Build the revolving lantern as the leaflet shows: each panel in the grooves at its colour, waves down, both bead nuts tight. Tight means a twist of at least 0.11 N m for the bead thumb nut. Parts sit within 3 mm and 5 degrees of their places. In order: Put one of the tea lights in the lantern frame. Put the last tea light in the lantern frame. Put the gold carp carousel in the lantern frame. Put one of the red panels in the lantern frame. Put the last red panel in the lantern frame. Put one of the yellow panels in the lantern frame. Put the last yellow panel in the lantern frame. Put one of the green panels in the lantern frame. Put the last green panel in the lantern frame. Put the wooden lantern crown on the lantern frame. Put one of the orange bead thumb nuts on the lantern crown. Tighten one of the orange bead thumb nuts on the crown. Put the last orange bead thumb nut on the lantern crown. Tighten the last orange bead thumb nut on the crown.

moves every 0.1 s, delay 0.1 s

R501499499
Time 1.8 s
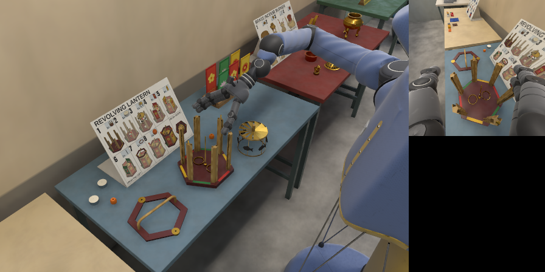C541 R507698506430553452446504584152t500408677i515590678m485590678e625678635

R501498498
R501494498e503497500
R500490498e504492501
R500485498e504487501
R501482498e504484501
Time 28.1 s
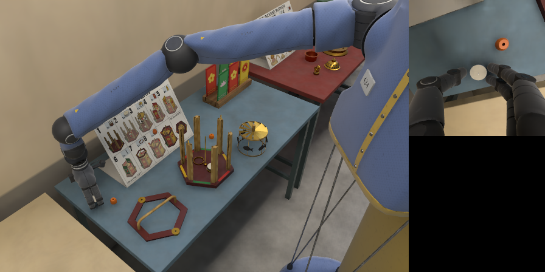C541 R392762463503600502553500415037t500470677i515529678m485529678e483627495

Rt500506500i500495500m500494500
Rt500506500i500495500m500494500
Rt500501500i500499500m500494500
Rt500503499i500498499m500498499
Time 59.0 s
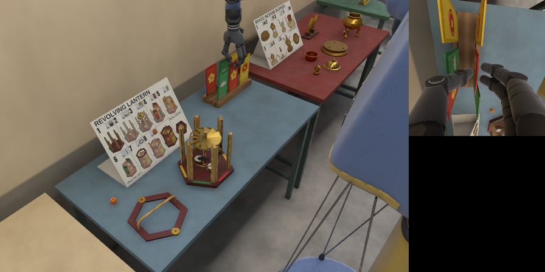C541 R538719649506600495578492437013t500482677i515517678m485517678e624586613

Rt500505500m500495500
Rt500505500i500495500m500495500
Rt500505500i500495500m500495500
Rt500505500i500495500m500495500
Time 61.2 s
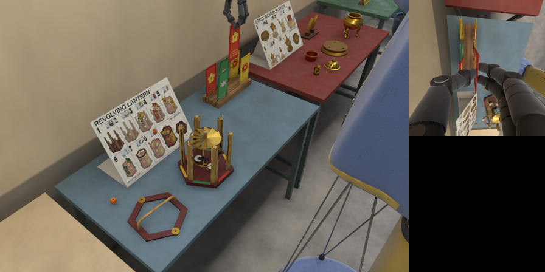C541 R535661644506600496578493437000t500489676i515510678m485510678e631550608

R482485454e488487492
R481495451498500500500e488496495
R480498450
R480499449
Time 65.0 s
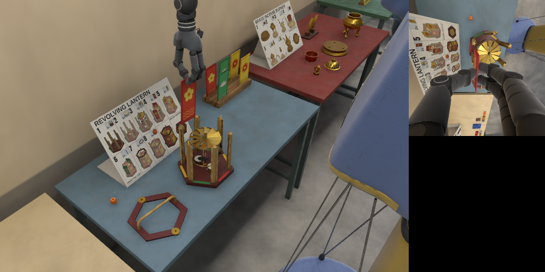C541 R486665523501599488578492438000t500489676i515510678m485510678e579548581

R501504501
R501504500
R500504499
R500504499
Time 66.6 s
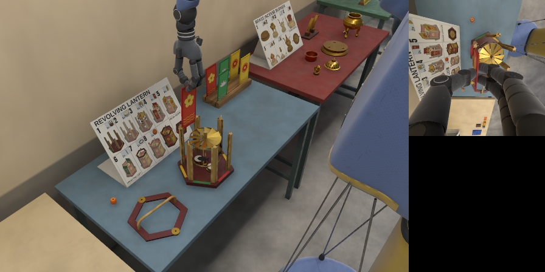C541 R486673523502600492579493439000t500489676i515510678m485510678e576551579

R498514495503500498500e485504488
R496519493503500497500
R496522494503500497500
R498529496
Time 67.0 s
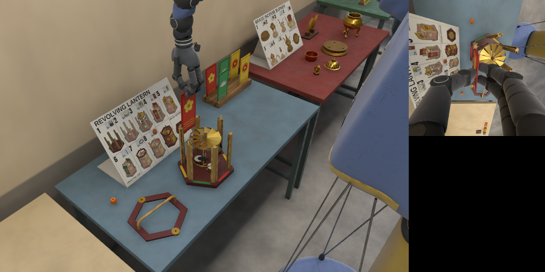C541 R484681522506600496578493438000t500489676i515510678m485510678e569554574

R500535498
R502539499
R502541499
R501541499e491526498
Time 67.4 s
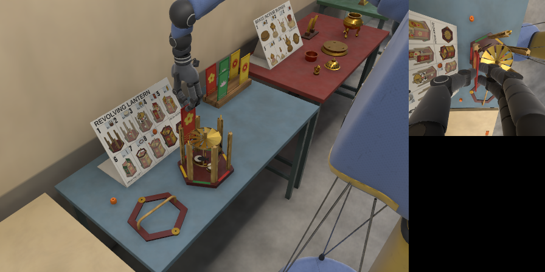C541 R485699522507600496578492438000t500489676i515510678m485510678e565566574

R500539499e491525497
R501531499
R501523499
R501516499
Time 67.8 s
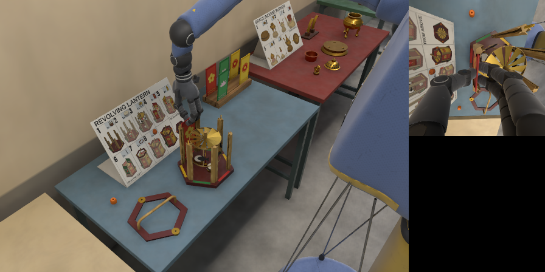C541 R484713522506600496578492438000t500489676i515510678m485510678e562575573

R501511499
hold
R500500498
hold
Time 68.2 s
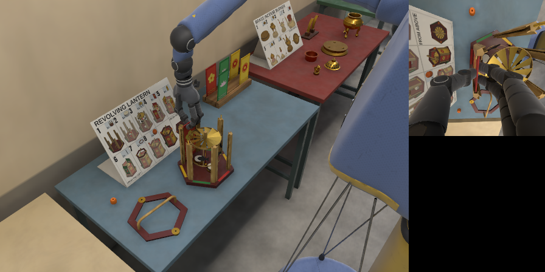C541 R484716522506600496578493438000t500489676i515510678m485510678e562577573

hold
R500499499
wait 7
Rt500508497
Rt500504499i500496499m500497499
Rt500499500i500501500m500501500
Rt500498500i500502500m500502500
Rt500497500i500503500m500503500
Rt500496500i500504500m500504500
hold
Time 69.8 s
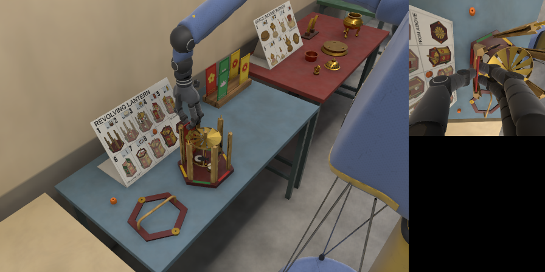C541 R484716522506600496578493438003t500487676i515513678m485512678e562577573

Rt500497500m500503500
Rt500498500
Rt500498500i500501500
Rm500501500
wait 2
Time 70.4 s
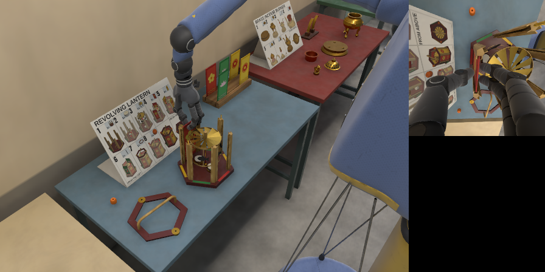C541 R484716522506600496578493438011t500482676i515516678m485516678e562577573

R501490498
R501480499
R502470506
R504467515
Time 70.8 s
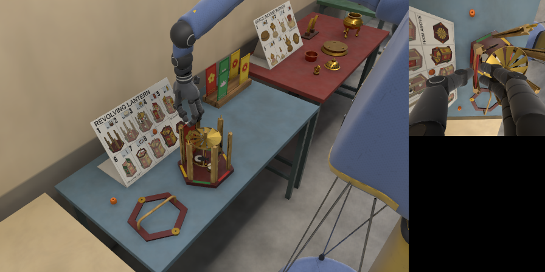C541 R485709523506600496578493438011t500482676i515516678m485516678e564572575

R506477531
R509492544e519494517
R510498551e520497518
R510499551e519500517
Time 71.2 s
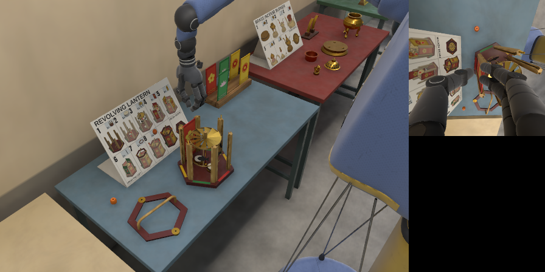C541 R488703541506600496578493438011t500482676i515516678m485516678e573567582

R510500550e519500516
R511500549e519499515
R510498549501501500500
R510498550
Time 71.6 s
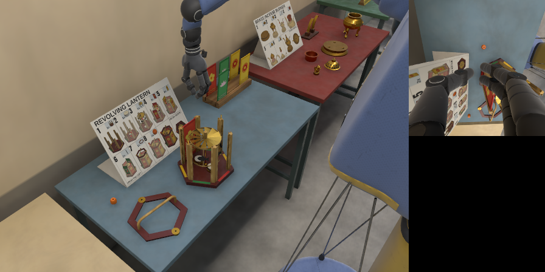C541 R493703564506600496578493438011t500482676i515516678m485516678e583566590

R510499550
R511499550500500500500
R510499551e515510512
R510499550e513517512
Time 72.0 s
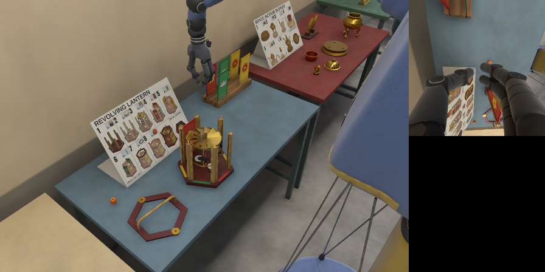C541 R497703587506600495578492438011t500482676i515516678m485516678e591568596

R511500550e512513510
R511499550t500499500i500501500
R510499549501501500500
R510499549e502514504
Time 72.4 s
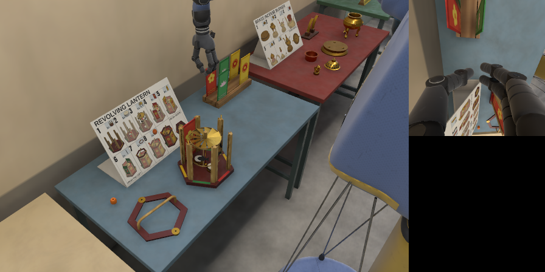C541 R502704610506600495578492437012t500482676i515517678m485516678e596571599

R510499550e503519505
R511499550
R511500547
R509501541
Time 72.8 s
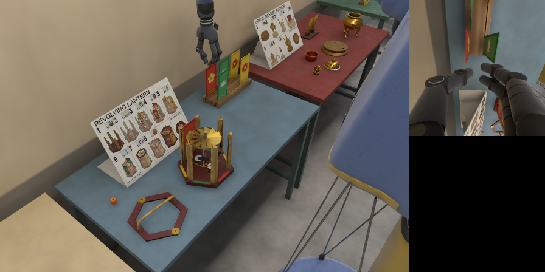C541 R506704633506600494577492437013t500481676i515517678m485516678e598576601

R505506527501500500500
R503510514
R502510505
R501507501
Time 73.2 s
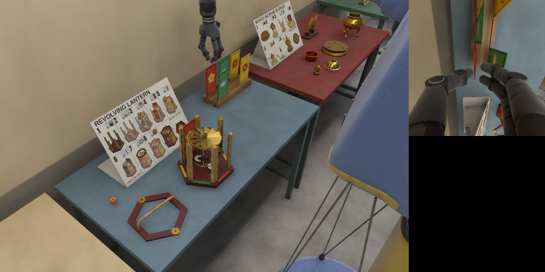C541 R508708642507600495577491437013t500481676i515517678m485516678e596580601

R501504499
R501502498
hold
hold
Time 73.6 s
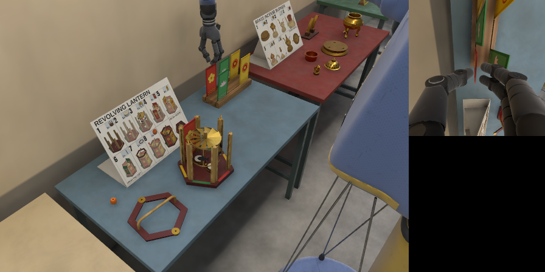C541 R508710642506600495577492437013t500481676i515517678m485516678e596581601

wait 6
R501498498
hold
hold
R500505497
R500511497
R500514498e492524496
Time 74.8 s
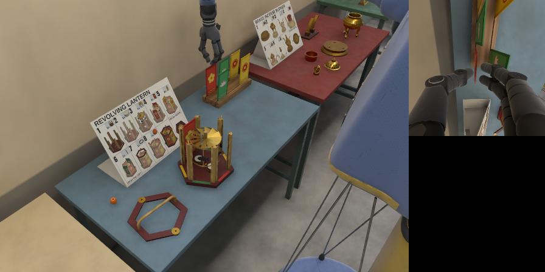C541 R508712642506600495577492437013t500481676i515517678m485516678e595583601

R501513498e495523498
R502511498500500500500e494517496
R501508498e493515497
R500504498e493512496
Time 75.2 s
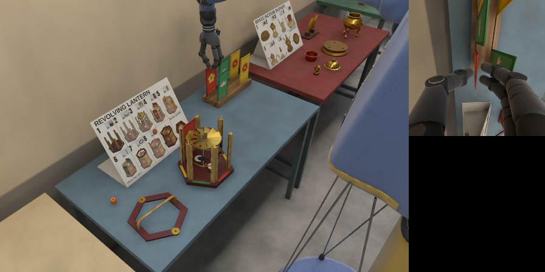C541 R508718641507600495577491437013t500481676i515517678m485516678e595589601

Re493507497
hold
Rt500504500i500496500m500496500
Rt500505500i500495500
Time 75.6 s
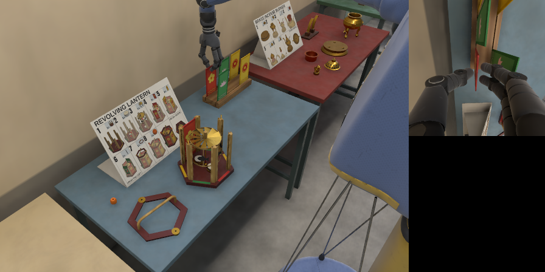C541 R508719641507600495577492437013t500481676i515517678m485516678e595590601

Ri500495500m500495500
Rt500505500i500495500m500495500
Rt500505500i500495500m500495500
Rt500505500i500495500m500495500
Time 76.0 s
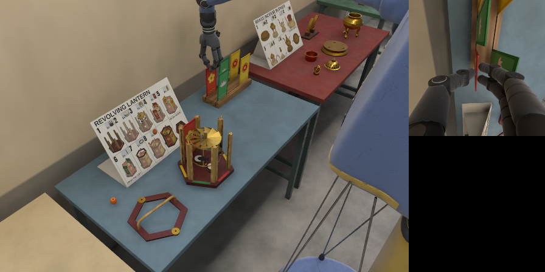C541 R508719641506600495577492437002t500487677i515511678m485511678e595590601

Rt500502499i500499499m500499499
Rt500505497i500496498m500496498
Rt500509495i500494496m500493496
Ri500493497
R501496499t500509496i500493497m500492497
R501489499
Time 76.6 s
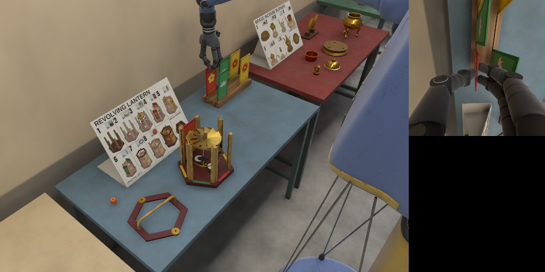C541 R508719642507600495577492437000t500489676i515510678m485510678e595589601

R501479498
R500467498
R500457498
R500451495
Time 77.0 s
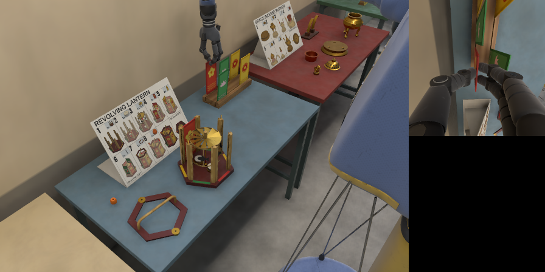C541 R508706642506600495577492437000t500489676i515510678m485510678e598581602

R500448493
R501447489
R502448484
R502450478499500500500e506472497
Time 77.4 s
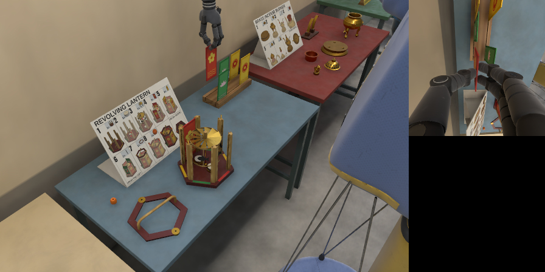C541 R508683637506600496577493437000t500489676i515510678m485510678e603567603

R502453472e504467494
R503458466e504465492
R503463460498500500500e506473495
R503470455e507476495
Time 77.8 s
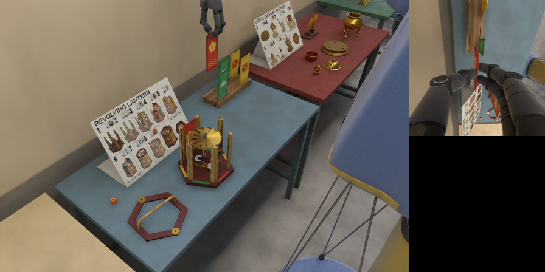C541 R509665623505600495577493437000t500489676i515510678m485510678e609552601

R504475452e505475493
R504481449e505482495
R504486447498500500500e505492499
R504492446e504497500
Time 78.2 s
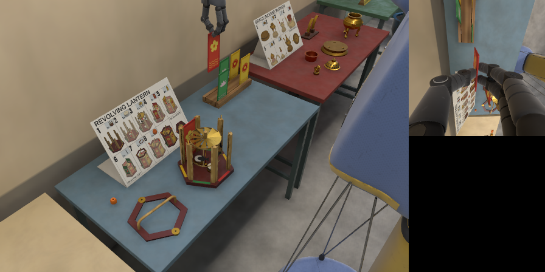C541 R511657602505600494577493437000t500489676i515510678m485510678e614542600

R504494446498500500500e501499500
R504496445498500500500e500501501
R504497445e498502500
R504497445498500500500e496502499
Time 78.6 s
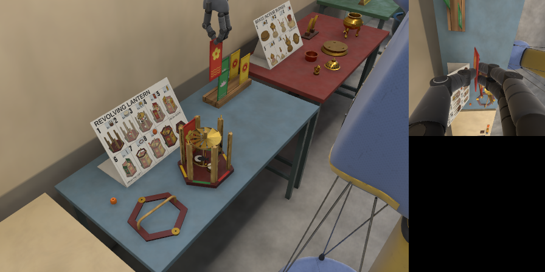C541 R513655578504600493578492437000t500489676i515510678m485510678e615541599

R504497445e495502499
R504497445498500501500e493502498
R504497445
R504497445498500500500
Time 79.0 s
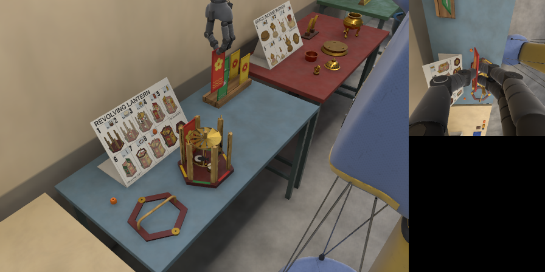C541 R515654555503600492577493437000t500489676i515510678m485510678e612540598

R503497445498500500500
R503497446
R504497446498500500500e484500492
R505497445
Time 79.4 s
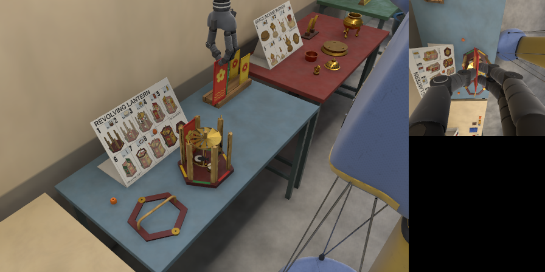C541 R517653531502600490577492437000t500489676i515510678m485510678e605539594

R505497445
R504497445498500501500
R504499447e479503488
R504508454e478506489
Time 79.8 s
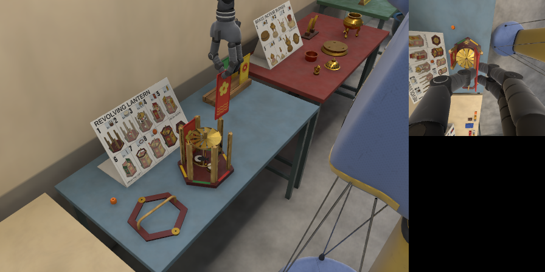C541 R519653508501599489577492437000t500489676i515510678m485510678e595539588

R503516461e478513492
R502520474e483516496
R501519488e491515501
R501514495e496512503
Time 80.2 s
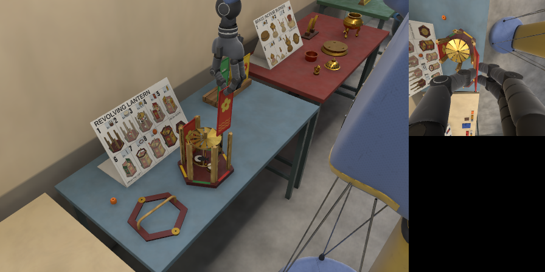C541 R519661497502599489578492437000t500489676i515510678m485510678e587544585

R501509498e499509504
R500505498e500506503
R500502498
R500500498
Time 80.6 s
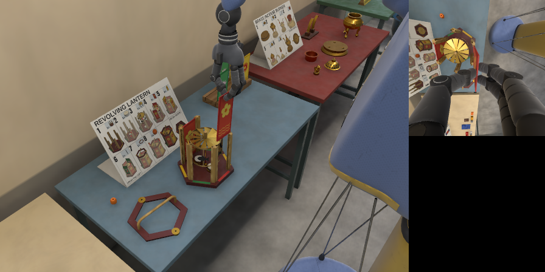C541 R519664496501599488578491437000t500489676i515510678m485510678e586546585

hold
hold
hold
R500499498
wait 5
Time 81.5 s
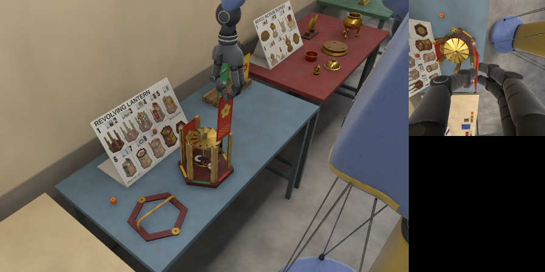C541 R519664496501599488578491437000t500489676i515510678m485510678e586546585

R500500499
hold
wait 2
R500500498500500501500
R501502499
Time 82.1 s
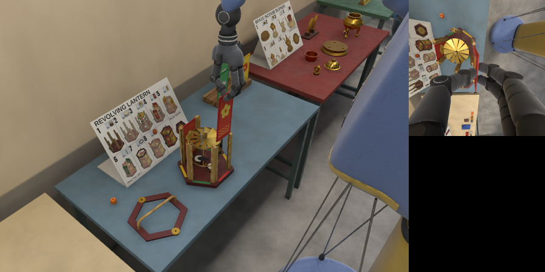C541 R519665496501599488578492437000t500489676i515510678m485510678e586547585

R502504499500500501500
R502504499
R502504499500500501500
R501504499
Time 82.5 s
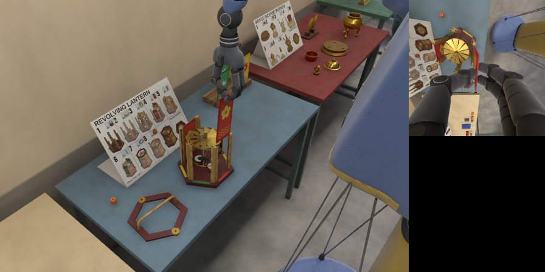C541 R520667497499599488578493437000t500489676i515510678m485510678e586548587

R501504498
R502504499
R503503501
R502502501
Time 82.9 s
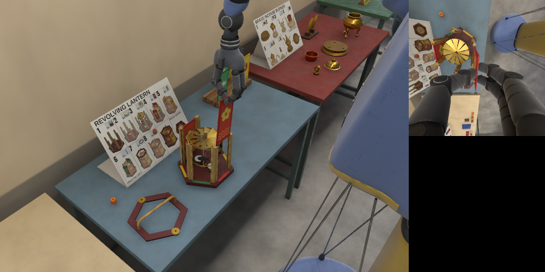C541 R520669497499599488578493437000t500489676i515510678m485510678e587550587

R501503499501499500500
R499504497
R498504496501500500500
R498504496502500499500
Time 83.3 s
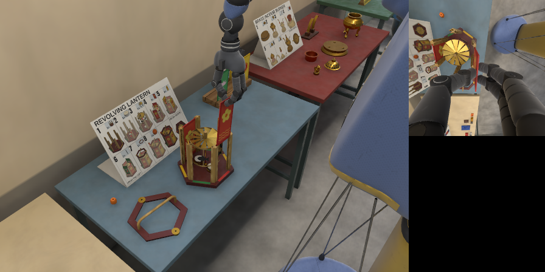C541 R520671497499599489578493438000t500489676i515510678m485509678e585551587

R498503496
R498503496501500499500
R499502497
hold
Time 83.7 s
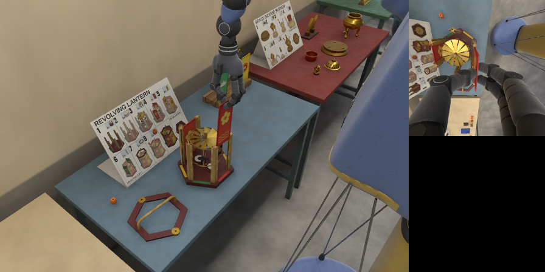C541 R519673496501600490578493438000t500489676i515510678m485509678e582551585

hold
R499506497502501499500
R498514495503501498500e486504491
R496519493503500498500
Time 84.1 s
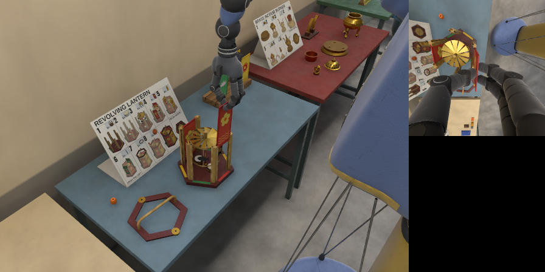C541 R519676496502600492577493437000t500489676i515510678m485509678e579552582

R496522494504500498500
R498529496
R500535498
R502540500e491527500
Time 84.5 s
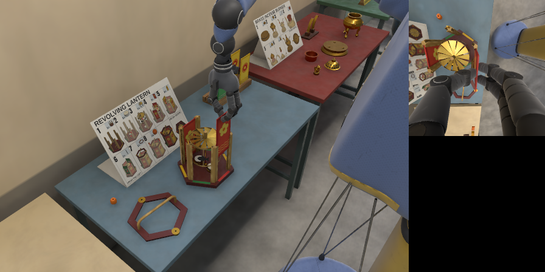C541 R518689494505600496577494437000t500489676i515510678m485510678e572560579

R501541500
R500541499
R500539499i500494498m500491496
R501532499
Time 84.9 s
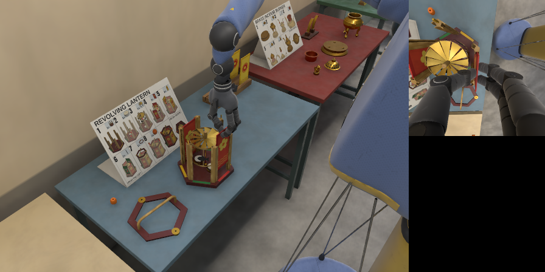C541 R518708494505600495577493437000t500489676i515510678m485510678e567573578

R501524500
R501517500
R501511499
R500504499
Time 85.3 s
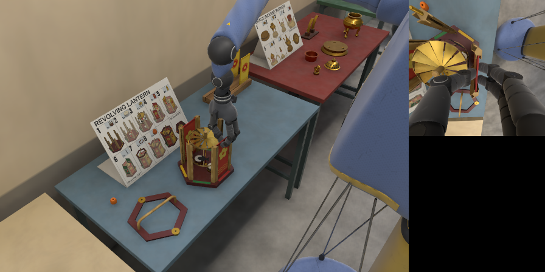C541 R518716495504600496577494437000t500489676i515510678m485509678e566580578

R500501499
hold
hold
R500499499
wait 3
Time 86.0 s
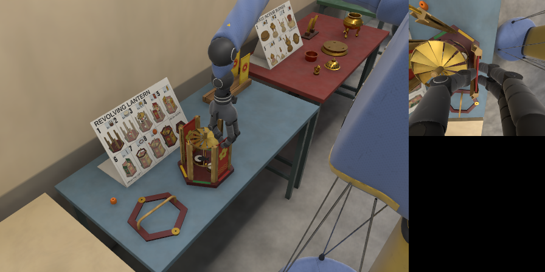C541 R518716495504600496577494437000t500489676i515511678m485510678e566580578

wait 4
Rt500505498i500495499m500494498
Rt500502499i500499499m500498499
Rt500499500i500501500m500501500
Rt500498500i500502500m500502500
Rt500497500i500503500m500503500
Rt500496500i500504500m500504500
hold
Ri500503500
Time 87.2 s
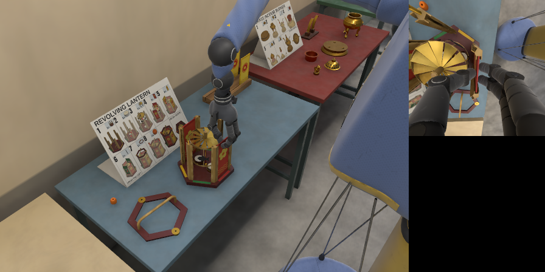C541 R518717495504600496577494437006t500485676i515514678m485514678e566580578

Rt500498500m500502500
hold
hold
hold
R500490499t500499501
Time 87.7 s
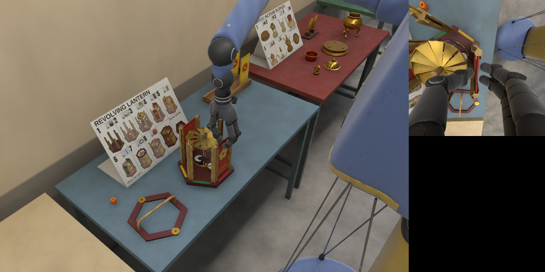C541 R518716495504600496577494437011t500483676i515516678m485516678e566580578

R500480499
R501467500
R502457504
R503455515e520467511
